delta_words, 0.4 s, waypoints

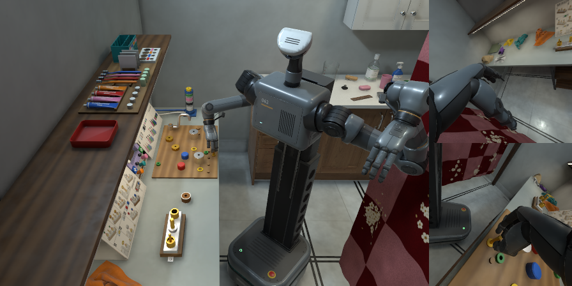R -4 1095 1427, 0 100 0, 15 0 -99, 17, tips 17 30 124, 25 64 124, 6 63 125, -13 40 66. L 486 613 724, 0 100 0, 69 0 72, 96, tips 17 13 122, 29 -106 123, 6 -107 125, -18 -107 121. Base. Camera 1158, 0 60 80, 100 0 0

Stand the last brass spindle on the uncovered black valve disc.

R down 4 tipaway 0 close 6t500503499i500498500m500497500r500500500 L right 0 B500500500
